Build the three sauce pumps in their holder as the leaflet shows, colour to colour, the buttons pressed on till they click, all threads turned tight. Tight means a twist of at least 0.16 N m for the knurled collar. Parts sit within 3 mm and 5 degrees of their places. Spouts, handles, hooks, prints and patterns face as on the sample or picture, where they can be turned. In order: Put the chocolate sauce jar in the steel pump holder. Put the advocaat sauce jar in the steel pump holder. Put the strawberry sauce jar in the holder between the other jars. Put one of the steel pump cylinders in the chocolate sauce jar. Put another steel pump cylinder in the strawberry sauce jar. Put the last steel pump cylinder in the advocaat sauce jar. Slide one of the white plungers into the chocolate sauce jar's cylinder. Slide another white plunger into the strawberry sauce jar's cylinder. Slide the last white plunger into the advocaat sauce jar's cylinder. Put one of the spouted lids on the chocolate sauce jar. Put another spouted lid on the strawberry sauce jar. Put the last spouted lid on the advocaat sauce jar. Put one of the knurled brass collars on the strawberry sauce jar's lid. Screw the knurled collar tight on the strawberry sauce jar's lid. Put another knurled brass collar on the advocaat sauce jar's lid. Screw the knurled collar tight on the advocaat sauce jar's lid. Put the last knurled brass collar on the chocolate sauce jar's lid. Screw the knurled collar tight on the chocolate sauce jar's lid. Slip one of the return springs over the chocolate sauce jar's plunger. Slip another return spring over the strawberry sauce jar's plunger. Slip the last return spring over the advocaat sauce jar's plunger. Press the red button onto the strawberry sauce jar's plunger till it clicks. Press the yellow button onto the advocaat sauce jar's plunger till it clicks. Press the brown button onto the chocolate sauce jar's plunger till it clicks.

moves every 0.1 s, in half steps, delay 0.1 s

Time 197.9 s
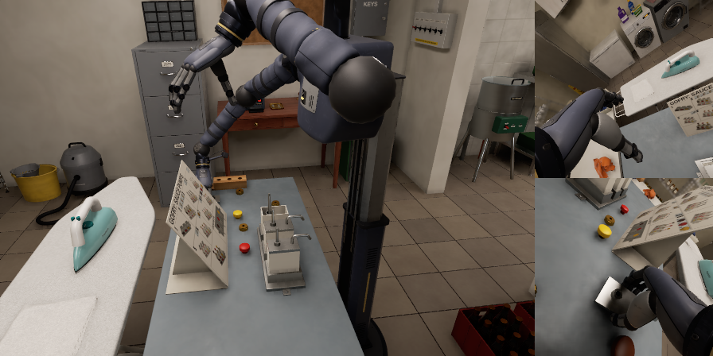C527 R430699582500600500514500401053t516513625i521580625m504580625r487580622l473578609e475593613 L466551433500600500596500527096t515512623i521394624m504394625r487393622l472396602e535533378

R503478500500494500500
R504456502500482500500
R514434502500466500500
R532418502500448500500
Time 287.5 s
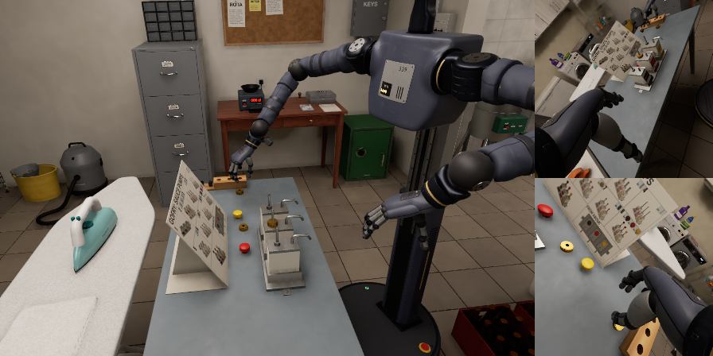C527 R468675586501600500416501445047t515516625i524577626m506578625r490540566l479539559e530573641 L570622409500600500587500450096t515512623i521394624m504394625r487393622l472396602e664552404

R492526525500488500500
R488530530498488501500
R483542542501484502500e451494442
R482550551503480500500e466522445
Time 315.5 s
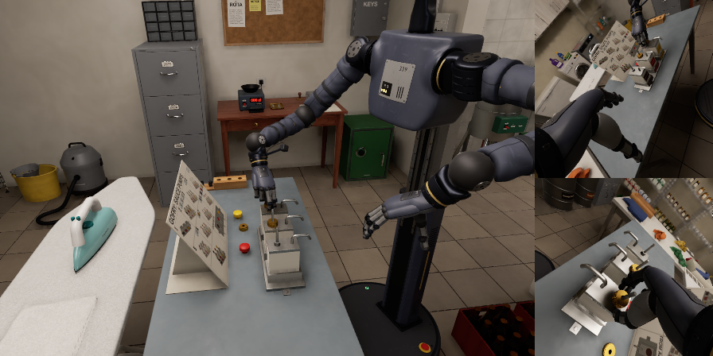C527 R497666517500600500536500407039t514520624i524574626m506574625r490540562l479540555e535613602 L570622409500600500587500450096t515512623i521394624m504394625r487393622l472396602e664552404

R500498497500414500500r500500502
R500498497500432500500r500500502l500500502
R500498500500462500500
R500498503500488500500r500501501
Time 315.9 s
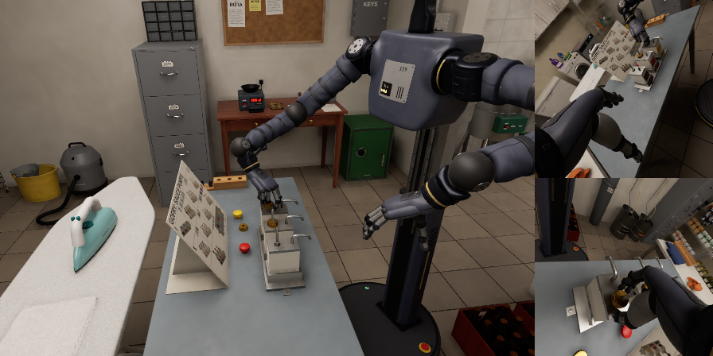C527 R497666517500600500581500441040t515520624i524574626m506574625r490539565l479538558e525607588 L570622408500600500587500450096t515512623i521394624m504394625r487393622l472396602e664552404

Rl500500501
hold
Rt500504500i499495500m500496500l500501501
Rt500505500
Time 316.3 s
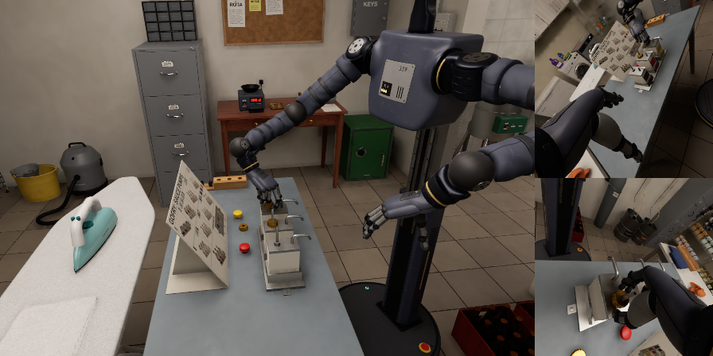C527 R497666517500600500582500443039t515520624i524574626m506574625r490540566l479538559e524606587 L570622409500600500587500450096t515512623i521394624m504394625r487393622l472396602e664552404

Ri500494500m500495500
Rt500504500i500499500m500495500
Rt500504500m500495500
Rt500503499i499496499m500499499
Rt501511497i499492498m500495498r500500498l501500498
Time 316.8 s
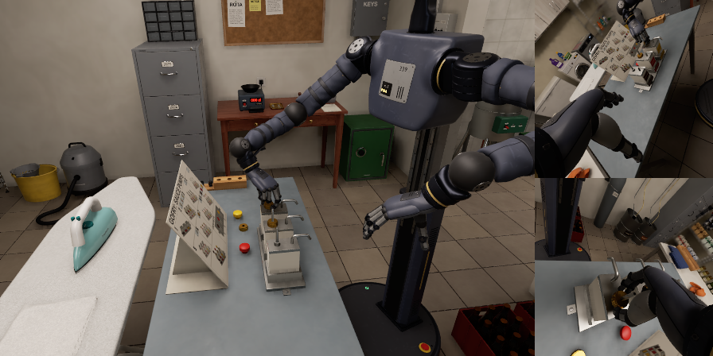C527 R497666517500600500582500443030t515525625i524570626m506569626r490540566l478539559e524606587 L570622409500600500587500450096t515512623i521394624m504394625r487393622l472396602e664552404

Rt501515496i499490498m500493497r500500497
R500500500500504500500i499492498r500500497l501500497
R502500499500522500500i499491498m499492497r500500497
R503500500500544500500t501515496i499492498r500500497l500500498e526522536
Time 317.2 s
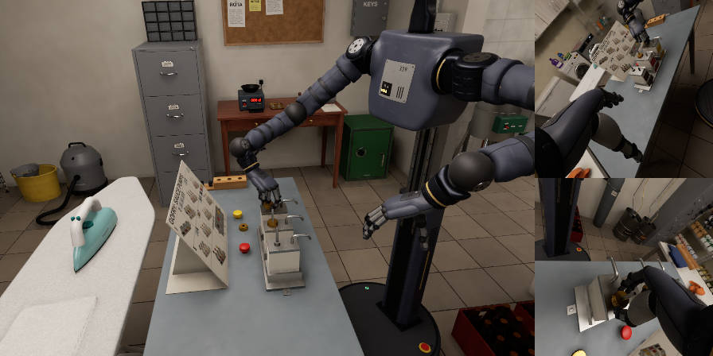C527 R497666517500600501580500440028t515526624i524568625m507568625r490540563l479539557e524606587 L570622409500600500587500450096t515512623i521394624m504394625r487393622l472396602e664552404

R501500502500572500500r500500497l500500498
R501500502500594500500m500493498r500500497l500501498
R501500502500604500500t503516496i499492498r500501497l500501498
R501500502500604500500t503517495m500492497l500501498e564532557
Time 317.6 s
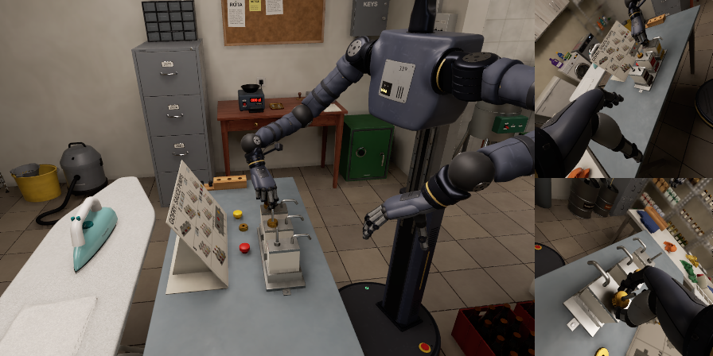C527 R497666517501600501534501406027t514526624i524568625m506568625r490540559l479540554e532612598 L570622409500600500587500450096t515512623i521394624m504394625r487393622l472396602e664552404

R502500499498588501500t503519495i499490498m500490497r500501498l500501498
R502500499498568501500t503521494i498489497m500489496l500501498
R500500500500538500500r500501498
hold
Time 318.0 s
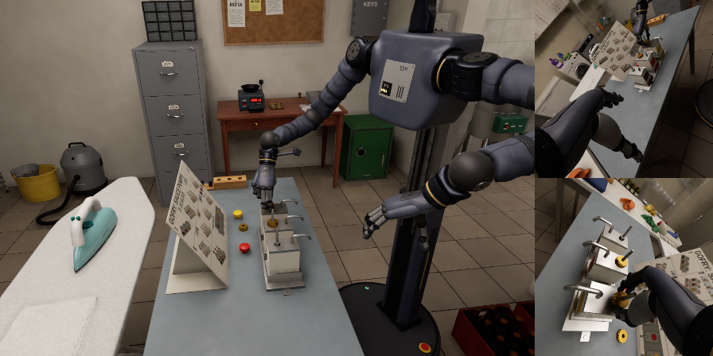C527 R497666517500600500476500403027t514526624i524567625m506568625r490541557l478541551e544618607 L570622409500600500587500450096t515512623i521394624m504394625r487393622l472396602e664552404

R499500498500502500500r499501499
hold
Rt503517495i499492498m499492497r500501500
R500500500500498500500t501506499i500497499m500497499
R500500500500496500500t500499500i500501500m500501500r501500500
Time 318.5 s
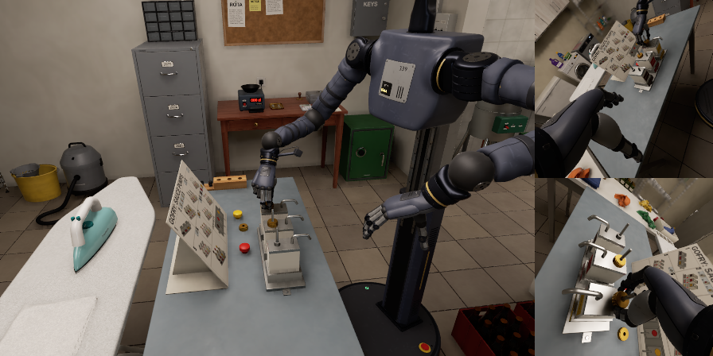C527 R497666517500600500474500403027t514526624i524567625m506568625r490542556l478542551e545619607 L570622409500600500587500450096t515512623i521394624m504394625r487393622l472396602e664552404

R500500500500492500500t500498500i500502500m500502500r500499500
R500500500500486500500t500497500i500503500m500504500
R500500500500470500500t500497500i500504500m500504500
R500500500502454499500
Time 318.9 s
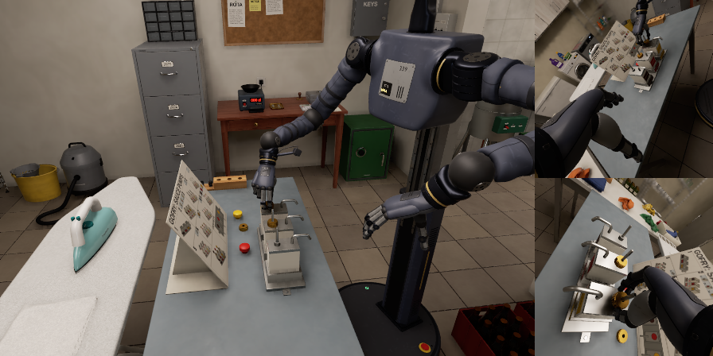C527 R497666517500600500480500402032t515523624i524569625m506570625r490542556l478542551e544618607 L570622409500600500587500450096t515512623i521394624m504394625r487393622l472396602e664552404

R498500501502432499500i500503500r500499502l500499501
R498502501500412500500t500499500m500501500r500499506l501497503
R499500498500402500500r500499504l501498505
R499498498499404498500r500500503l500499503
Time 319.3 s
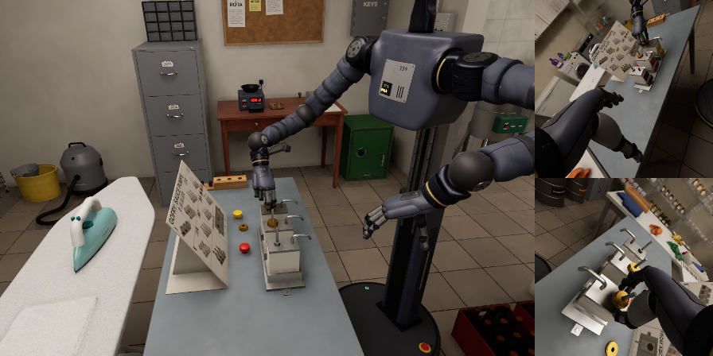C527 R497666517500600501529501404038t514521624i524573625m506573625r490541559l478540552e534613602 L570622409500600500587500450096t515512623i521394624m504394625r487393622l472396602e664552404

R499498498499418498500t501499500r500500502l500500502
R500500500500436500500l500500502
R501500502500464500500r500500502
R501498502500488500500r500500502l500500502
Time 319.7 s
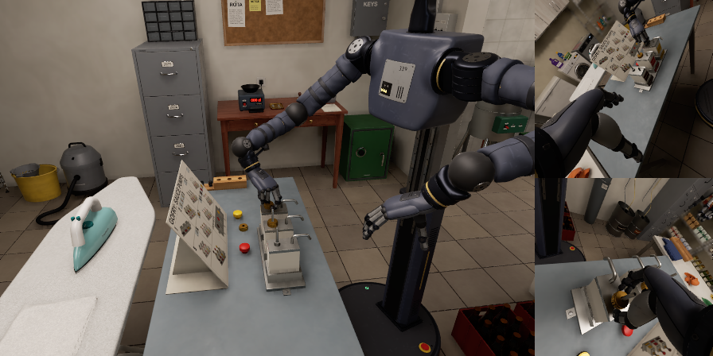C527 R497666517500600500579500438039t515520624i524574625m506573625r490540562l478539556e524607588 L570622408500600500587500450096t515512623i521394624m504394625r487393622l472396602e664552404

Rr500500502
R500500500r500500502l501500502
Rt500504500i500496500m500496500r500500502
Ri500495500
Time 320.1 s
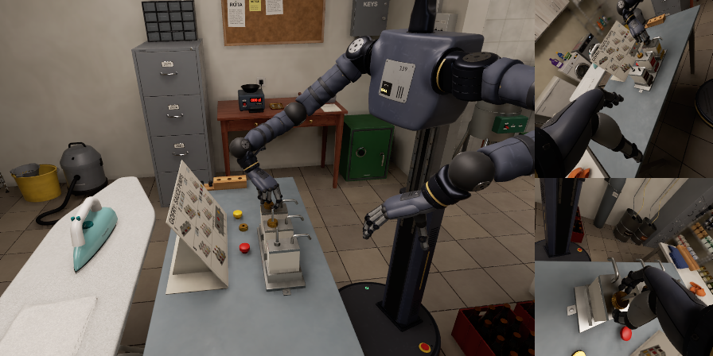C527 R497666517500600500582500443039t515520624i524574625m506573625r490540565l478539558e524606587 L570622409500600500587500450096t515512623i521394624m504394625r487393622l472396602e664552404

Rt500504500i500495500m500496500
Rt500504500i500495500m500496500
Ri499500500m500496500
Rt500499500m500498500
Rt500507499i499495499m500497499r500500499
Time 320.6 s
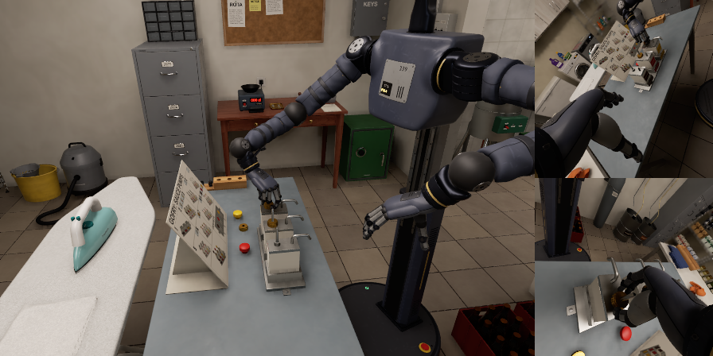C527 R497666517500600500582500442030t515524624i524569626m506568625r490540566l479539559e524606587 L570622409500600500587500450096t515512623i521394624m504394625r487393622l472396602e664552404

Rt501516496i499491498m500493497r500500497l500500498
R498500501500504500500
R498500501500522500500t501516496i499491498m500492498r500500497l501500497
R498500501500546500500r500500497
R500500503500574500500t502516496i499490498l501501497e539530561
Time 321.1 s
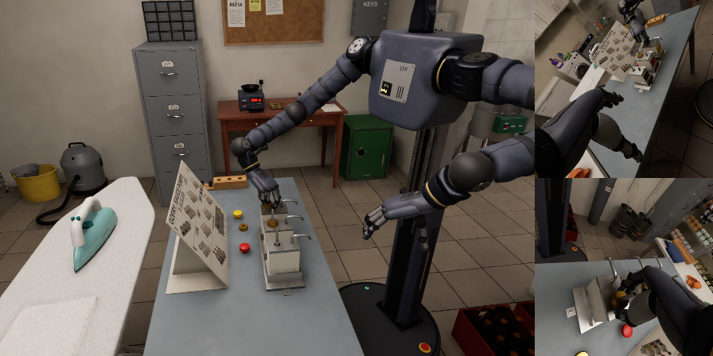C527 R497666517501600501575500433027t515526624i524568625m507567625r491540563l479539557e524607588 L570622408500600500587500450096t515512623i521394624m504394625r487393622l472396602e664552404

R500502503501596502500m499492497r499500497
R500502503501606502500t503518495l500500498
R501502502498604501500t504520494i498489497m499491496r500501497l500500498
R501500502498590501500t504522493i498488496m500490496l500500498
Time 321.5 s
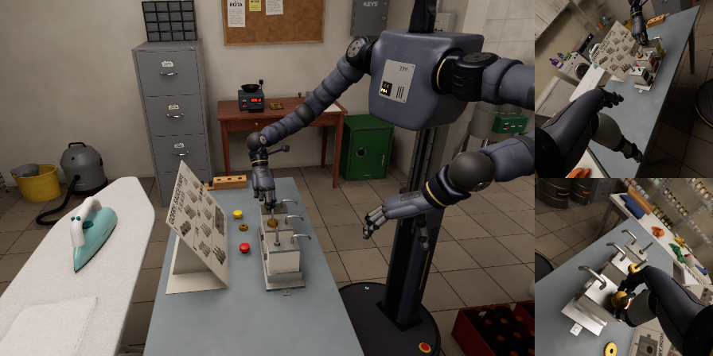C527 R497666517501600501513501401026t514526624i524567626m506567625r490540559l479540554e534613603 L570622409500600500587500450096t515512623i521394624m504394625r487393622l472396602e664552404

R500500500498570501500r500501498l500501498
R500500500500540500500r499501498
R500500500500514500500l500501499
hold
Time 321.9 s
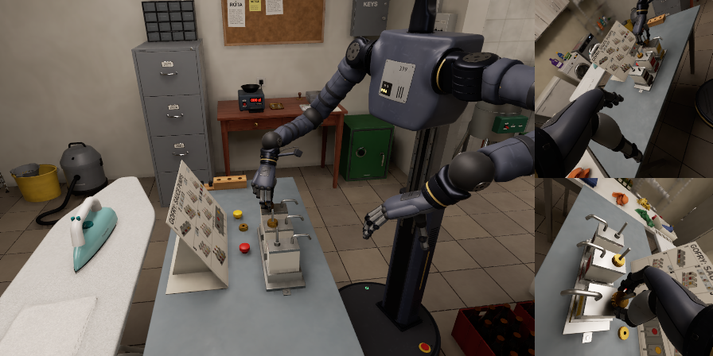C527 R497666517501600500471500404026t514526624i524567625m506567625r490542557l479541552e544618608 L570622409500600500587500450096t515512623i521394624m504394625r487393622l472396602e664552404

Rt504521494r500502499l500501499
Rt503516496i499491498m500493498r500501499
R500500500500498500500t501506499i500497499m500497499r500499500l500500501
R500500500500496500500t500499500i500501500m500501500l500499501
R500500500500492500500t500498500i500502500m500502500
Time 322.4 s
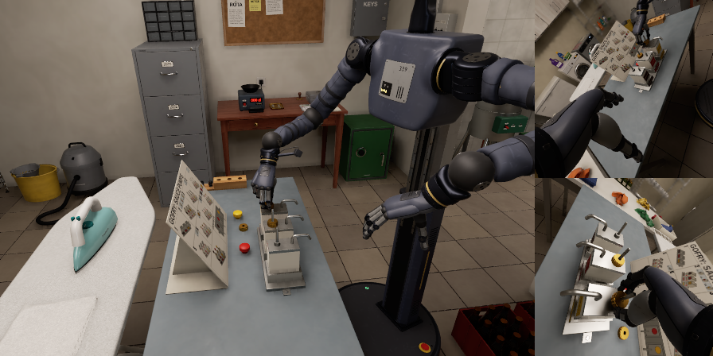C527 R497666517501600499472500404027t515525624i524568625m506567625r490542556l478541551e544618608 L570622409500600500587500450096t515512623i521394624m504394625r487393622l472396602e664552404

R500500500500486500500t500497500i499503500m500503500
R500500500500472500500t500496500i500504500m500504500
R500500500500456500500i500504500m500505500r500499502l501499503
R500500500500436500500r500499506
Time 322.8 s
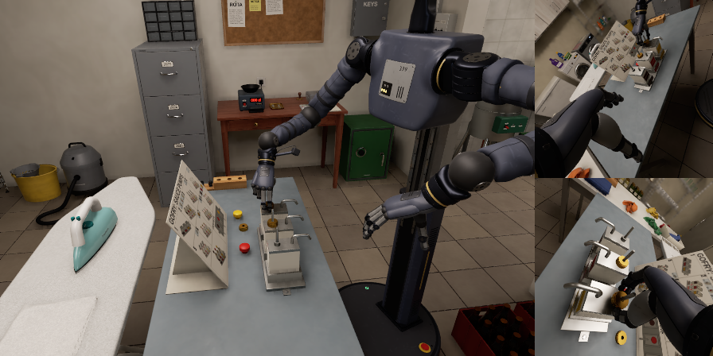C527 R497666517501600500488500401035t515522624i524572625m506571625r490541556l478541552e541616608 L570622409500600500587500450096t515512623i521394624m504394625r487393622l472396602e664552404

R500500500500418500500r500499505
R499500498500408500500l501499505
R499500498500410500500r500500502e453478432
R499498498500424500500r500500502
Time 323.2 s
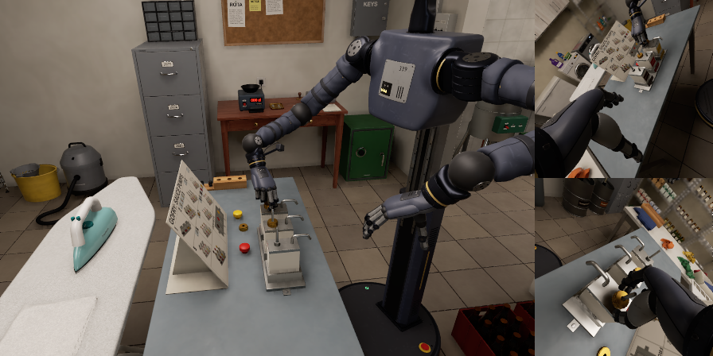C527 R497666517500600500547500412039t515520624i524574625m506574625r490540562l479539557e531610600 L570622409500600500587500450096t515512623i521394624m504394625r487393622l472396602e664552404

R500498500500440500500r500500502
R501498502500466500500r500500502l500500501
Rr500500502
hold
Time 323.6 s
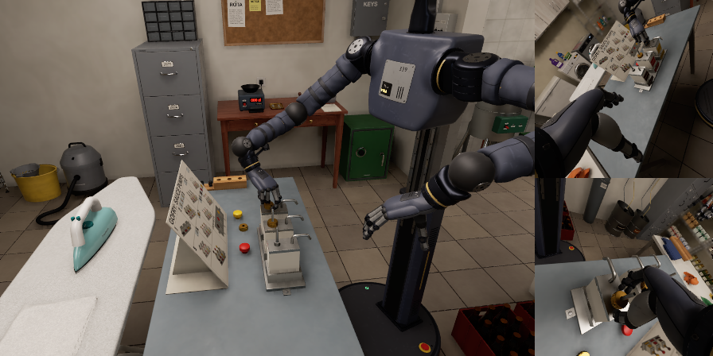C527 R497666517500600500575500434039t515520624i524574625m506574625r490540565l479539559e525607590 L570622408500600500587500450096t515512623i521394624m504394625r487393622l472396602e664552404

R498500501500500500500
hold
hold
Rt500504500i500496500m500496500
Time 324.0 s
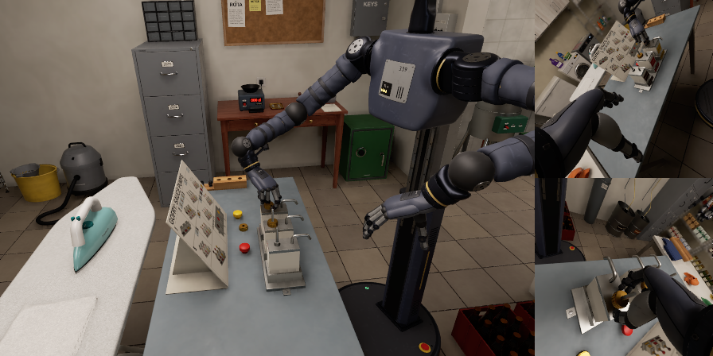C527 R497666517501600500575500434039t515520624i524574625m506574625r490540566l479539559e525607590 L570622409500600500587500450096t515512623i521394624m504394625r487393622l472396602e664552404

Rt500505500i500495500m500495500
Ri500495500m500495500
Rt500504500i500495500m500495500
Rt500499500i499499500m500499500
Rt501507499i499496499m500497499
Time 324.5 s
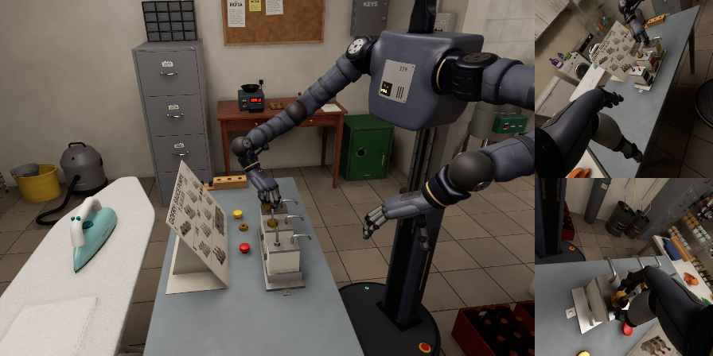C527 R497666517500600500575500434031t515524624i524569626m506569626r490540566l479539559e525607590 L570622409500600500587500450096t515512623i521394624m504394625r487393622l472396602e664552404

Rt501515496i499493498m500494497r500500497l501501498
Rt502521494i499490497m500491496
R500500500500504500500r500500497l501500497
R500500500500520500500t502520494i498489497m499490497r500500497l501500497
R501500502500540500500t502521494
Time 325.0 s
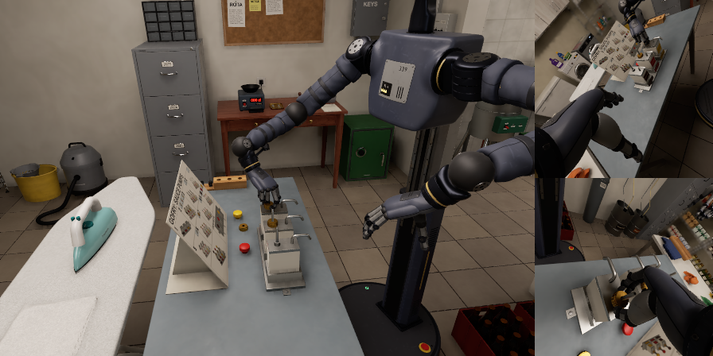C527 R497666517501600500573500432027t515526624i524568625m507568625r490540562l479539557e525607590 L570622409500600500587500450096t515512623i521394624m504394625r487393622l472396602e664552404

R501500502500566500500i498489497r500500497l500500498
R501502502500584500500m500490496r500501497l500500498
R500502503500592500500t502522493l500500498e553528563
R501500502500592500500r500501498l500501498
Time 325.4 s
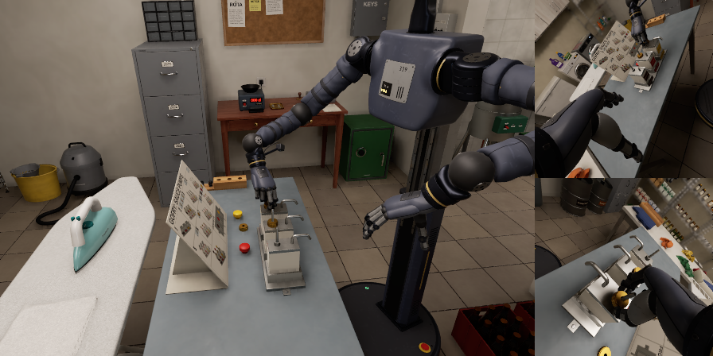C527 R497666517501600500530500405027t514526624i524568625m506568625r490540559l479539554e531611601 L570622409500600500587500450096t515512623i521394624m504394625r487393622l472396602e664552404

R500500500500580500500
R500500500500562500500
R500500500500534500500r499501499l500501499
R499500498500512500500
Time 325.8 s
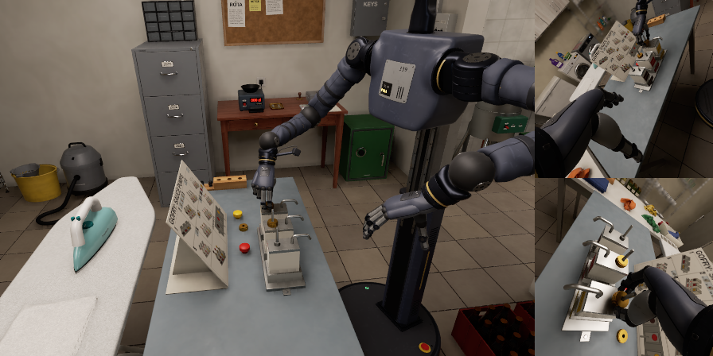C527 R497666517501600500477500403027t514527624i524568625m506568625r490541557l479540552e541616608 L570622409500600500587500450096t515512623i521394624m504394625r487393622l472396602e664552404

hold
Rr500502499l500501499
Rt502516496i499491498m500492498r500501499
R500500500500498500500t501506499i500497499m500497499r500499500
R500500500500496500500t500499500i500501500m500501500r500499501l500499501
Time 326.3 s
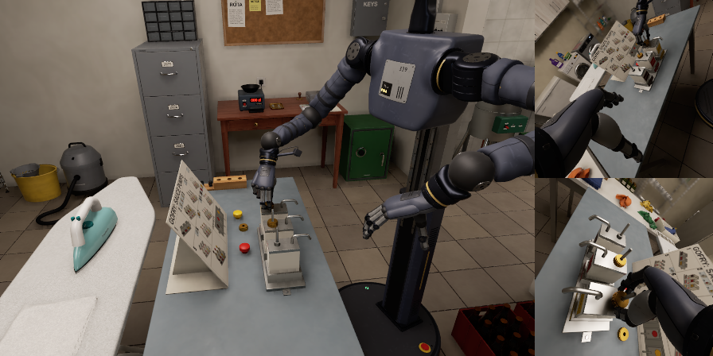C527 R497666517501600500475500403027t514526624i524568625m506568625r490543556l478542551e542617608 L570622409500600500587500450096t515512623i521394624m504394625r487393622l472396602e664552404

R500500500500492500500t500498500i500502500m500502500
R500500500500486500500t500497500i500503500m500503500
R500500500500472500500t500497500i500504500m500504500
R500500500500456500500i500503500m500503500
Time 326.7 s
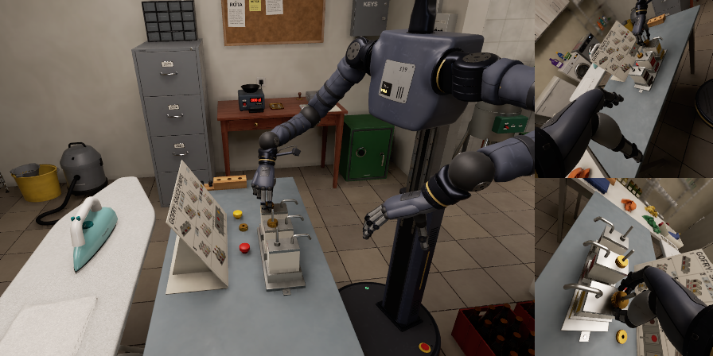C527 R497666517501600500484500401033t514523624i524571625m506571625r490542557l478541552e541616608 L570622409500600500587500450096t515512623i521394624m504394625r487393622l472396602e664552404

R498502501500434500500t500498500r500500502l501500501
R498502501500418500500r500498503l501499504
R499498498500410500500m500501500r500499506l501499503
R499498498500408500500t501499500i500501500r500499504l501498503
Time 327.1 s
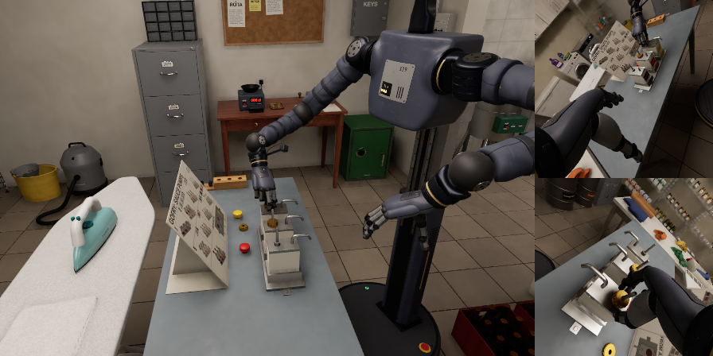C527 R497666517500600501535500406038t514521624i524573625m506573625r490540559l478540554e532611603 L570622409500600500587500450096t515512623i521394624m504394625r487393622l472396602e664552404

R499498498500422500500l501498503
R500498500500440500500r500500502
R501500502500466500500r500500502l500500502
Rr500500502
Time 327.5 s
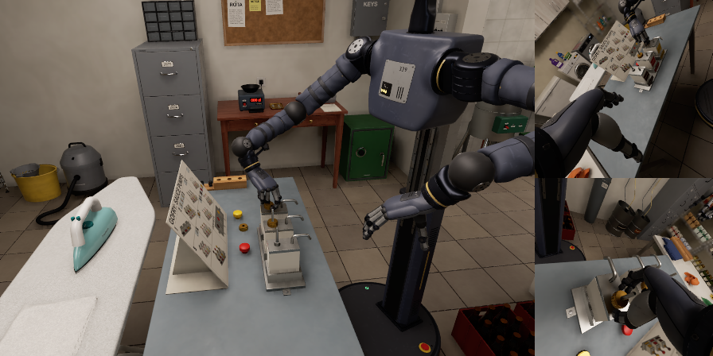C527 R497666517500600500577500437039t515520624i524574625m506574625r490540564l479538558e524606590 L570622408500600500587500450096t515512623i521394624m504394625r487393622l472396602e664552404

Rr500500502
Rl500501501
Rt500504500i500496500m500496500
Ri500495500
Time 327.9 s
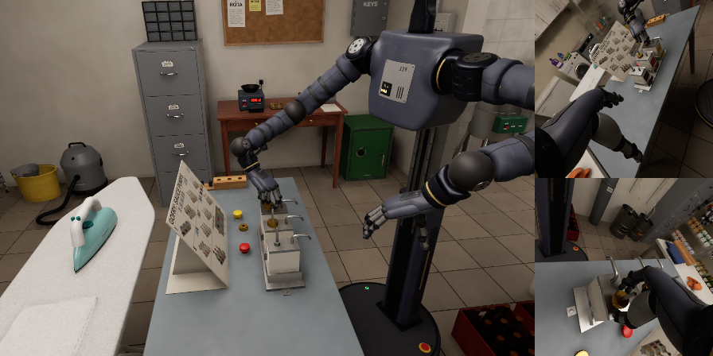C527 R497666517500600500578500438039t515520624i524574625m506574625r490540566l478539559e523606589 L570622409500600500587500450096t515512623i521394624m504394625r487393622l472396602e664552404

Rt500504500m500496500
Rt500504500i500495500m500496500
Ri500495500m500496500
Rt500499500i499500500m500498500
Rt500508498i499497499m500497499r500500499
Rt501517496i499493498m500494498r500500497l501500497
R498500501500502500500t502523493i499489497m500490496
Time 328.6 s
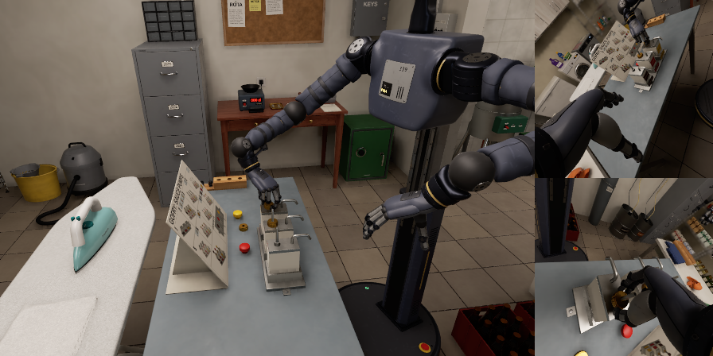C527 R497666517500600500578500438029t515524624i524569625m506568625r490540566l478539559e523606589 L570622409500600500587500450096t515512623i521394624m504394625r487393622l472396602e664552404

R500500500500520500500r500500497
R500500500500542500500i498487497m499489496r500500497l501500498
R501500502500566500500t503521494l500500498e534524555
R501500502500584500500r500500497l500500498
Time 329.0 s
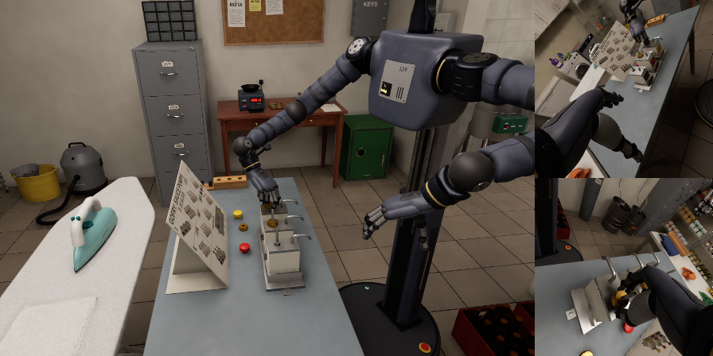C527 R497666517500600501568500427026t515527624i524568625m507568625r490540562l479539556e525607593 L570622409500600500587500450096t515512623i521394624m504394625r487393622l472396602e664552404

R501500502500592500500l500500498
R500500500500592500500r500501497l500501498
R500500500498580501500
R500500500498562501500
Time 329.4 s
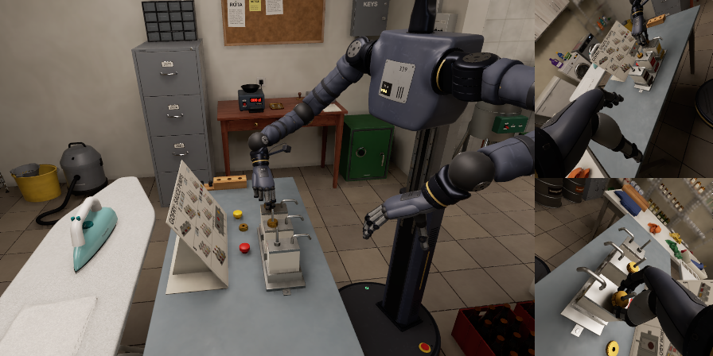C527 R497666517501600501509501400026t514527624i524567625m506567625r490540559l479540553e535612606 L570622409500600500587500450096t515512623i521394624m504394625r487393622l472396602e664552404

R500500500500536500500r500501499l500501498
hold
hold
Rr499501499
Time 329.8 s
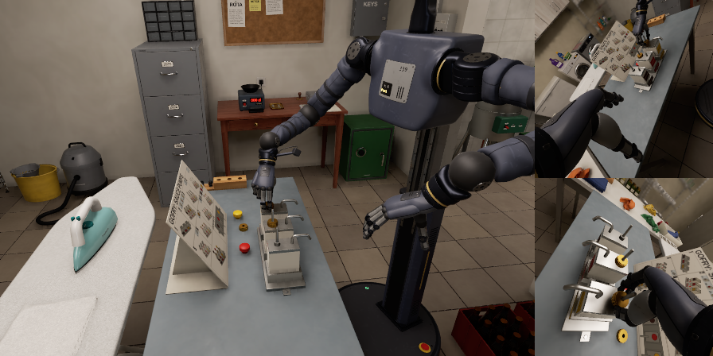C527 R497666517501600500479500402026t515526624i524567625m506567625r490541557l478541551e540615609 L570622409500600500587500450096t515512623i521394624m504394625r487393622l472396602e664552404

Rt502517496i499491498m500493498r500501499
R500500500500498500500t501506499i500497499m500498499
R500500500500496500500t500499500i500501500m500501500r500499501
R500500500500492500500t500498500i500502500m500502500r500499501
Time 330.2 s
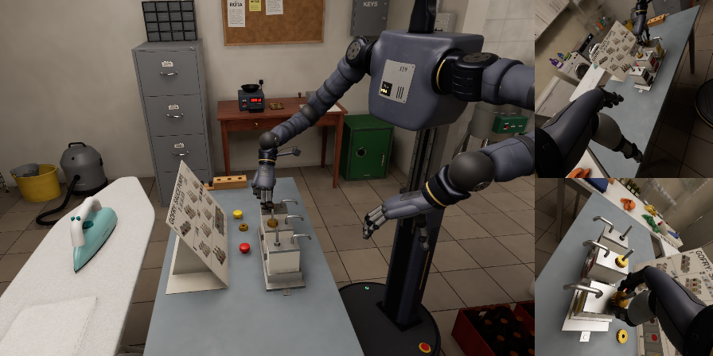C527 R497666517501600500480500402028t515525624i524568626m506567625r490542556l478541551e540615609 L570622409500600500587500450096t515512623i521394624m504394625r487393622l472396602e664552404

R500500500500486500500t500497500i500503500m500503500
R500500500500472500500t500496500i500504500m500504500
R500500500500456500500t500496500i499504500m500504500r500500502l501498502
R500500500500436500500r500499506l500498505
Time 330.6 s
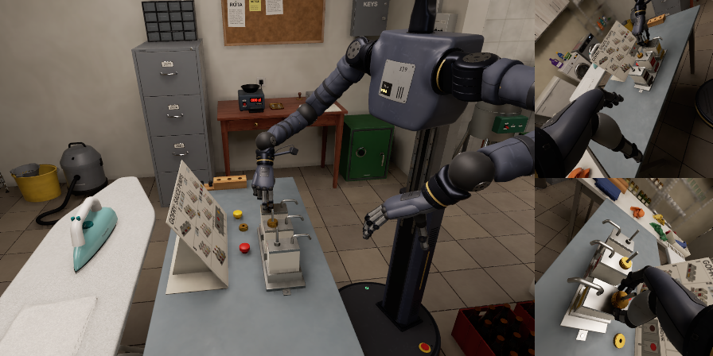C527 R497666517500600500497500400035t515522624i524572626m506571625r490541557l478541551e537613608 L570622409500600500587500450096t515512623i521394624m504394625r487393622l472396602e664552404

R499500498500420500500l500499504
R497500500500410500500r500500503l500500503
R499500498500410500500r500500502
R499498498500424500500r500500502l500500502
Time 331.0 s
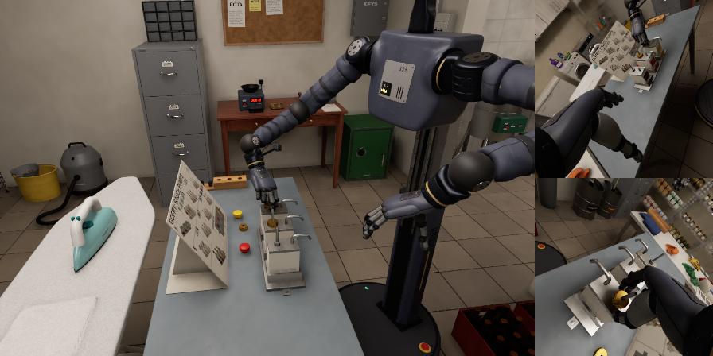C527 R497667517500600500554500416039t515520624i523574626m506573625r490540563l478539556e528609599 L570622409500600500587500450096t515512623i521394624m504394625r487393622l472396602e664552404

R500498500500442500500
R501498502500468500500r500500502l500500502
R501500502500488500500
Rl501500502
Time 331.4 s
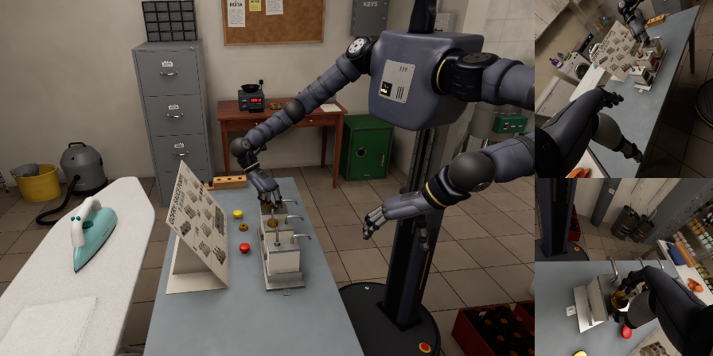C527 R497666517500600500580500440039t515520624i523574626m506573625r490540565l478539558e523605589 L570622408500600500587500450096t515512623i521394624m504394625r487393622l472396602e664552404

hold
Rt500504500i500495500m501496500
Rt500505500i500494500
Rt500505500i500494500m500495500
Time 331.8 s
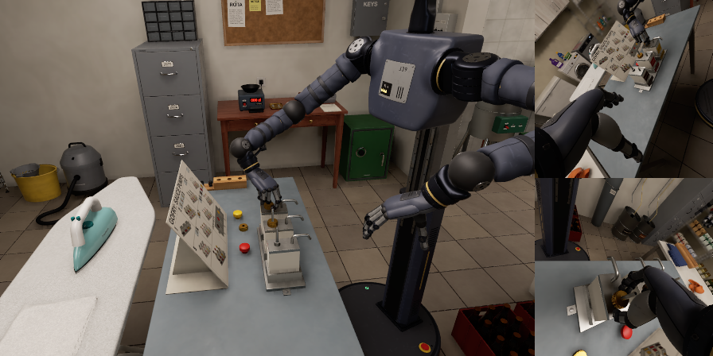C527 R497666517500600500580500441035t515522624i523571626m506571625r490540566l479539559e522605588 L570622409500600500587500450096t515512623i521394624m504394625r487393622l472396602e664552404

Rt500504500i500499500m500495500
Rt500501500m499500500
Rt501508498i500494498m500497498r500500499l500500499
Rt501514496i499490497m500494497r500500497l500500497
Rt501513497i499491498
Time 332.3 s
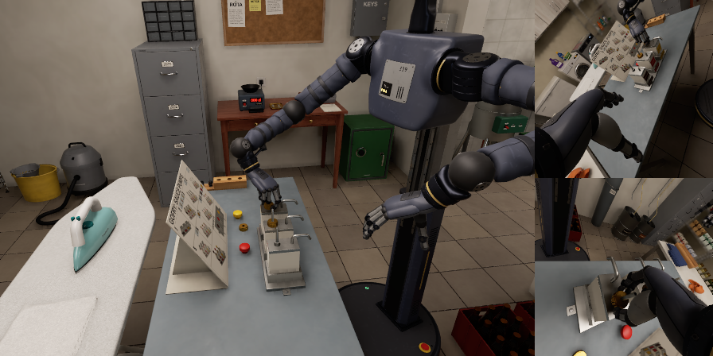C527 R497666517500600500580500440029t515526624i524569625m506569625r490540565l479539559e522605588 L570622409500600500587500450096t515512623i521394624m504394625r487393622l472396602e664552404

R500498500500504500500t501514496i499491498m500493498r500500497l501500497
R500498500500522500500m500492498r500500497l501501498e513512516
R498500501500542500500t502515496l501501498
R500500503500568500500i498491498r500500497l500500498
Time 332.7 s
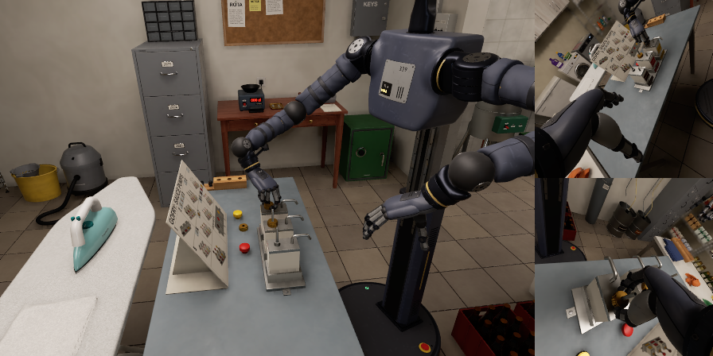C527 R497666517500600501573500432027t515526624i525568625m507568625r491540561l479540555e524606590 L570622408500600500587500450096t515512623i521394624m504394625r487393622l472396602e664552404

R500500503500588500500
R500500503500598500500t502516496i498490498r499500497l500500498
R501500502500596500500t502519495i498489497m499491497r499501498l500501498
R500500500498582501500t503521494i498488497m499490497e548524541
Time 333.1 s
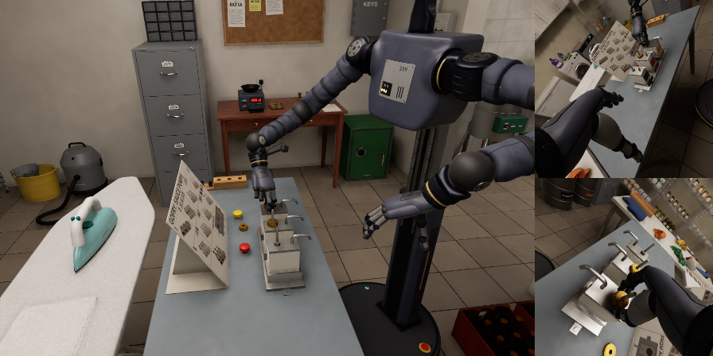C527 R497666517501600501517501401027t515526624i524568626m507568625r490540558l479540553e532610604 L570622409500600500587500450096t515512623i521394624m504394625r487393622l472396602e664552404

R500500500498564501500r500501499l500501499
R500500500500538500500r500501499l500501499
hold
hold
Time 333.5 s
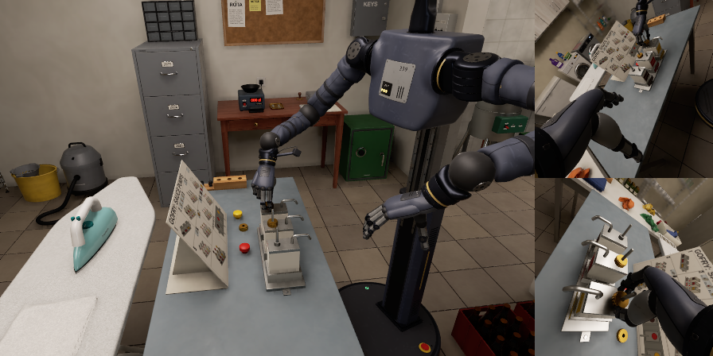C527 R497666517500600500478500403027t515526624i524568626m506568625r490541557l478542551e540614610 L570622409500600500587500450096t515512623i521394624m504394625r487393622l472396602e664552404

Rm500490496r500502499
Rt501516496i499491498m500493498r500501499
R500500500500498500500t500505499i500497499m500498499r500499500
R500500500500496500500t500499500i500501500m500501500
R500500500500492500500t500498500i500502500m500502500
